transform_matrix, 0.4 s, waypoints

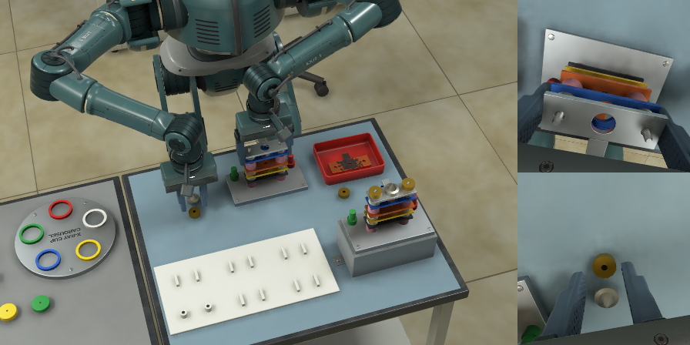R 479 -191 44, 0 0 -100, 1 -100 0, 35. L 436 -16 99, -1 0 -100, 1 -100 0, 93. Base. Camera 1688 -330 1454, -66 16 -74, 27 96 -3
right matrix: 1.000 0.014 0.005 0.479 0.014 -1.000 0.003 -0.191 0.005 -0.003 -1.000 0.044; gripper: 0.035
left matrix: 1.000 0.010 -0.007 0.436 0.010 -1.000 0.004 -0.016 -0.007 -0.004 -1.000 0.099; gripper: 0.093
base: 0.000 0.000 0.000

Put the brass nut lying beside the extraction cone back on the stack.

left matrix: 1.000 0.010 -0.007 0.436 0.010 -1.000 0.004 -0.016 -0.007 -0.004 -1.000 0.094; gripper: 0.083
